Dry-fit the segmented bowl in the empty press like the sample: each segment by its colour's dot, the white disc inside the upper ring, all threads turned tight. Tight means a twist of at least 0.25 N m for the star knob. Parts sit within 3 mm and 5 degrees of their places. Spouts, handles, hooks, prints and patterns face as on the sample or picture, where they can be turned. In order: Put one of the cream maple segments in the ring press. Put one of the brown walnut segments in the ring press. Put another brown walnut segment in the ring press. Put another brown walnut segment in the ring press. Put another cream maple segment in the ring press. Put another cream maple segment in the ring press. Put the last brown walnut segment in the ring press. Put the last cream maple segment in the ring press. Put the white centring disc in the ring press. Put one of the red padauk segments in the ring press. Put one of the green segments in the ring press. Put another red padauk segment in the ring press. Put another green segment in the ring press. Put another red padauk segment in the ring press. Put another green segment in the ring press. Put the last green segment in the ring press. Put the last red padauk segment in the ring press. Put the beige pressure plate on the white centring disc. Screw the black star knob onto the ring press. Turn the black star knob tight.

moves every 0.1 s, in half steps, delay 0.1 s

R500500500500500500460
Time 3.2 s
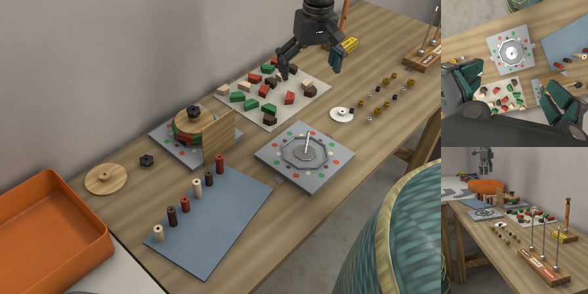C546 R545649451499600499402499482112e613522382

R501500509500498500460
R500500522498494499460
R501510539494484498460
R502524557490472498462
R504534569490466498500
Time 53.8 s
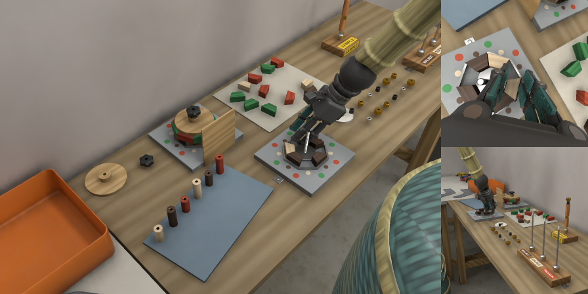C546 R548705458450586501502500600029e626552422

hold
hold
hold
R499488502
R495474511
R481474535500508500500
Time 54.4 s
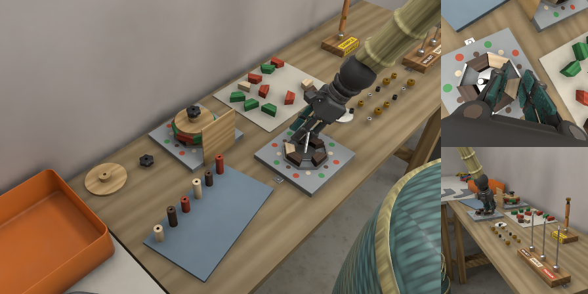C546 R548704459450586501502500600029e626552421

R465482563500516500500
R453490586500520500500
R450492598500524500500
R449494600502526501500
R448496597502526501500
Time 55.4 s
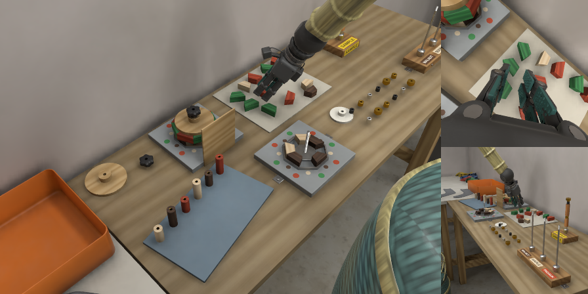C546 R525699503454587519539500592029e587560420

R450506594502524501500e443562517
R458510578502520501500e471556522
R468514560502514501500e481548518
R483514534504508502500e490532513
R495514511e499514508
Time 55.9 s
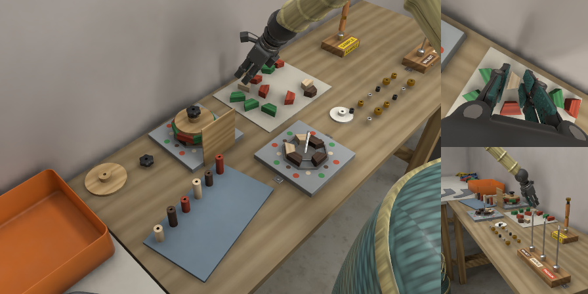C546 R513702525459587527555501583029e572576424

Re505502504
R502502501
hold
hold
R501500498500500500504
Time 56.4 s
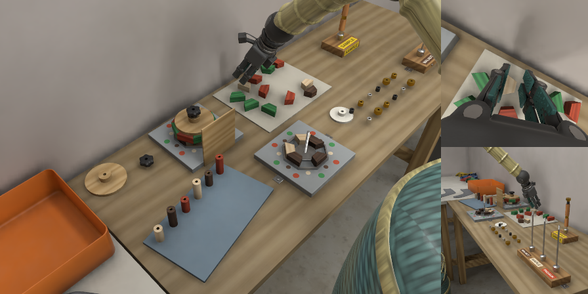C546 R512703527459586529557500582029e572578425

R501504498
R498508499
R497512501
R498510499
R500510500
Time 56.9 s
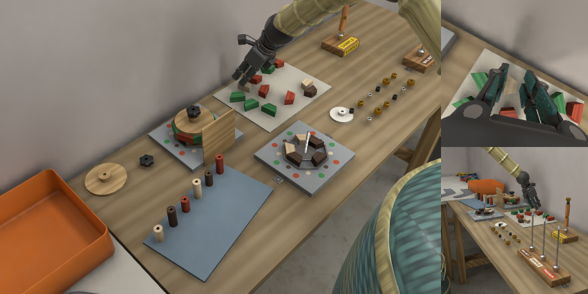C546 R512705527459586529557500582033e572579425

R500508500
R500510500
R500510500
hold
hold
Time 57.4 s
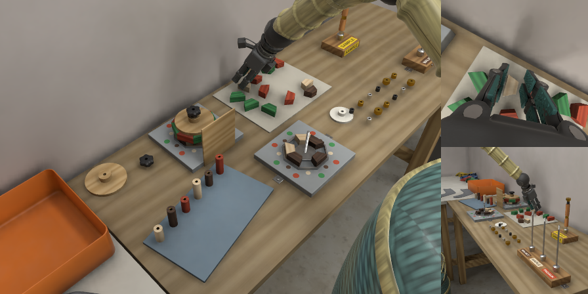C546 R512708527459586529557500582033e572580426

hold
R501500498500500500485
hold
hold
hold
hold
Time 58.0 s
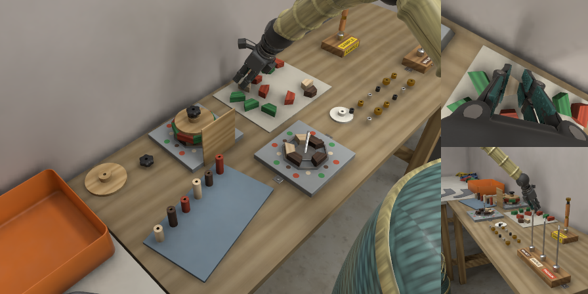C546 R512708527458586529557500582024e572580427

hold
R500480500
R500462496
R504454476500498500500
R508458449498494499500
R517462425498488499500
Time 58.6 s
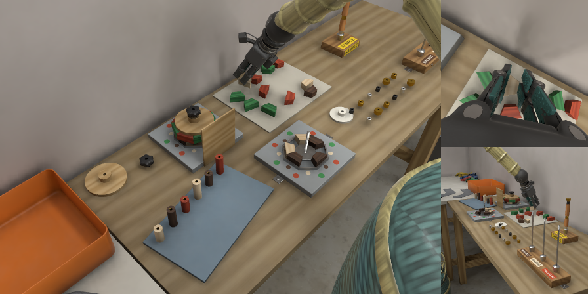C546 R512701523458586528556500583024e573575424

R523464405498484499500
R527464394498482499500
R529466395498482499500
R531468396498480499500
R534472395498480499500
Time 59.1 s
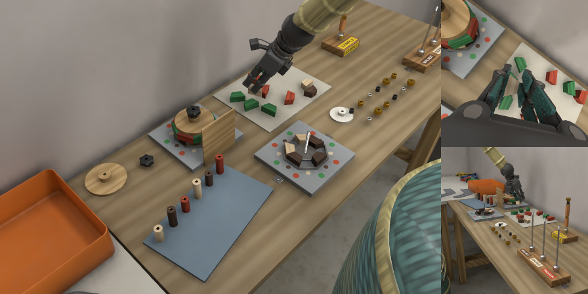C546 R518691497455586522543499590024e586556416

R535472396498482499500
R536474394498482499500e572452474
R538478394498480499500
R544480397498480499500
R545484398498482499500
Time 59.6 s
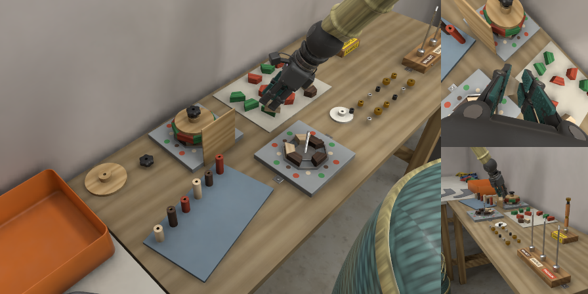C546 R528684469452586514527499596024e606541409

R545488398498482499500
R549498399498482499500
R553510401496482498500
R552530413498482499500
R547552431498482499500
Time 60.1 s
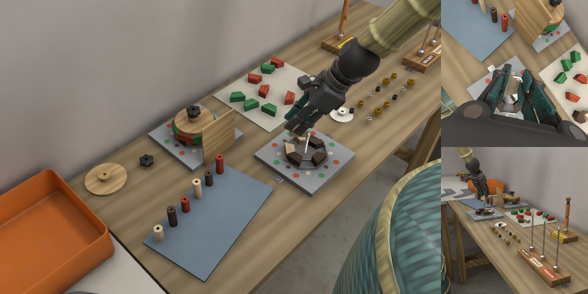C546 R541684443450587506511499599024e625534403

R532564459498486499500
R516562487498492499500
R505544498498496499500
R500524500
hold
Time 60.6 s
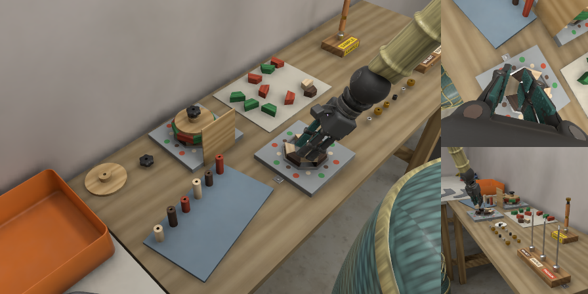C546 R547697435450587501502500600024e635545415

hold
hold
R500500500
hold
R502504501
R502508501
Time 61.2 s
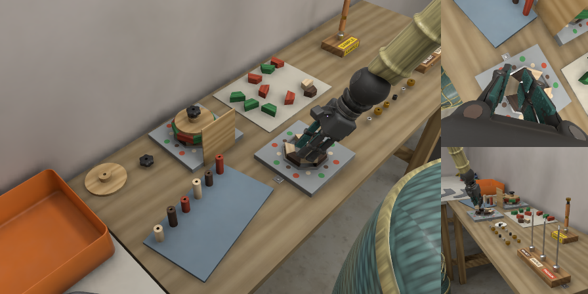C546 R548698436450587501502500600024e635546416

R501512503
R500512504
R498510504
R498508504
R498510504
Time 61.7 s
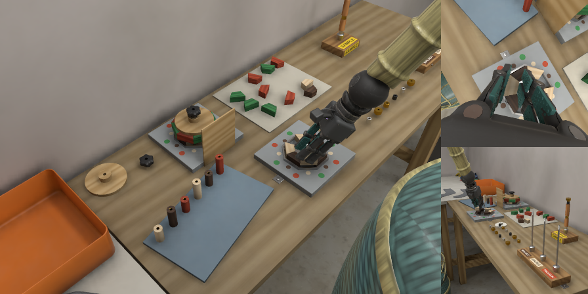C546 R548701436450587501502500600024e636548418

R501510503
R502510501
R500510500
R498510499
R498510499
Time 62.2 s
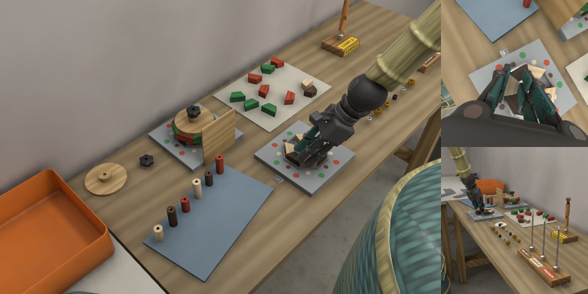C546 R548704437450587501502500600024e636551421

R500506500
hold
hold
hold
R500500500500500500510
R500500500500500500505
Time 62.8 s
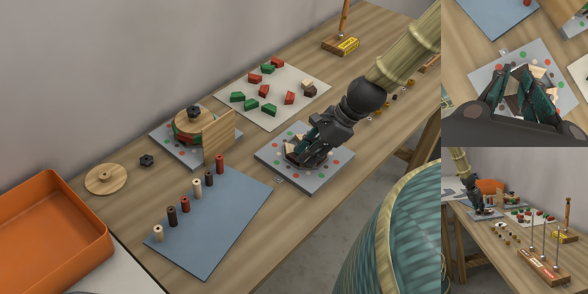C546 R548705437450587501502500600024e636552422

hold
hold
hold
hold
R499482497
R499458497500498500500
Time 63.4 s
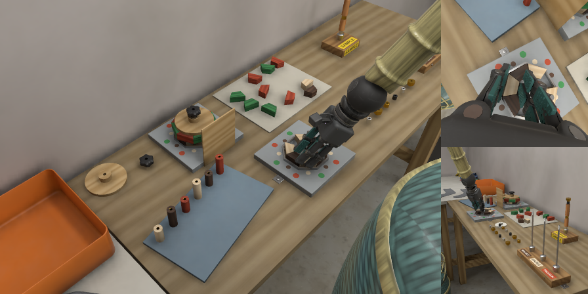C546 R548705437450587501502500600029e636552422

R502424501500492500500
R503402503500488500500
R505392509500484500500e491420409
R509394515500484500500
R517396522500484500500
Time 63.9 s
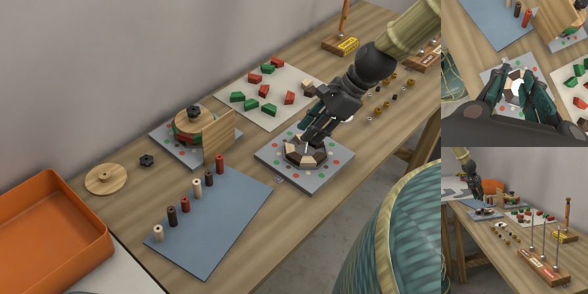C546 R549682438450586497493500600029e634535404

R522398529500482500500
R530406541498482499500
R536418559498482499500
R542444576500482500500
R545470589500482500500
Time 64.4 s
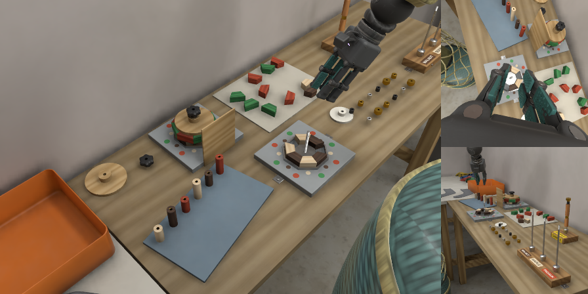C546 R557657449451586489477500597029e637524388

R542498596498484499500
R534522599500484500500e511550572
R526540598501482498500e506560583
R521550594501484498500e499564584
R514558591500484500500e491570583
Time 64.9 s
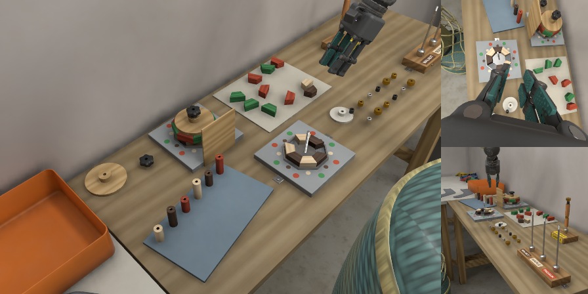C546 R566660475454587480461500592029e640535403

R508564588502484501500
R501568585502484501500
R496570581500484500500
R491574577500484500500
R486578574503482499500
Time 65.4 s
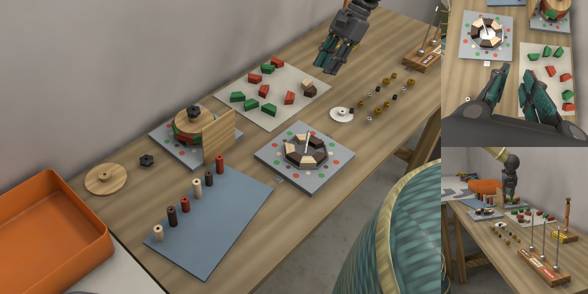C546 R568678498457586473448501585029e635555424

R485584567503482499500
R484584558502486501500
R485576541502490501500
R488562523502494501500
R492538508502496501500
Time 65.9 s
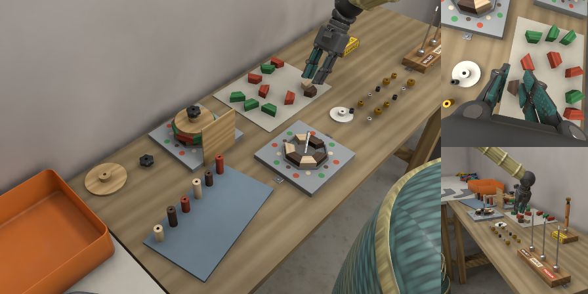C546 R565699514462586468437501577029e626580440

R497520501
hold
hold
hold
hold
R498500499500500500471
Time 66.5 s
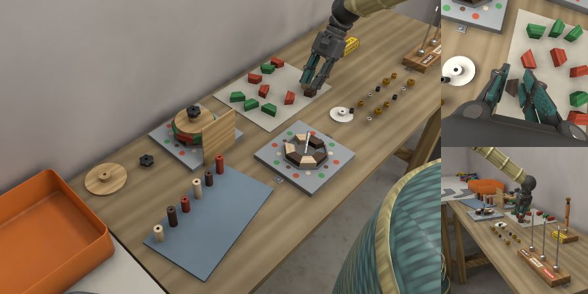C546 R564703514462587468436500577029e625585443

R496500498
R494502498
R495504496
R495506496
R496506498
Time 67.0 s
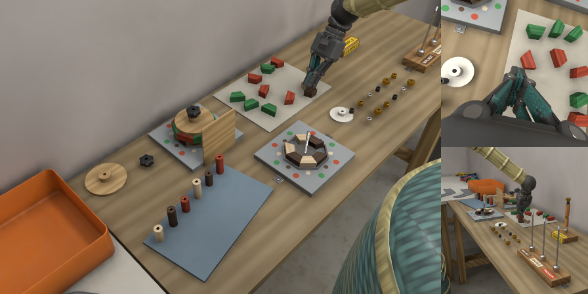C546 R563704514462587468436500577000e625585443

R498506499
R500506500
R501508498
R498508499
R498508499
